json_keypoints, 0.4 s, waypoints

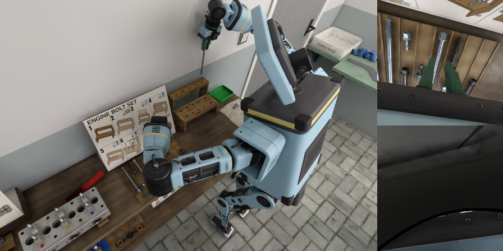R 556 -85 405, 19 -2 -98, -11 -99 0, 13. L 412 355 55, 0 -1 -100, -11 -99 1, 21. Base. Camera -87 753 1002, 42 -50 -76, -71 -70 7
{"right": {"points": [533.6, -82.6, 523.2, 557.6, -68.7, 405.3, 554.1, -101.4, 405.3]}, "left": {"points": [412.4, 357.0, 174.7, 410.0, 335.0, 55.0, 414.3, 375.5, 54.4]}, "base": [0.0, 0.0, 0.000]}

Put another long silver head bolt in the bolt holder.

{"right": {"points": [521.5, -83.4, 479.2, 544.2, -74.3, 361.3, 542.0, -94.2, 361.1]}, "left": {"points": [420.3, 359.4, 143.1, 418.4, 338.3, 23.3, 422.4, 378.8, 23.0]}, "base": [0.0, 0.2, 0.000]}
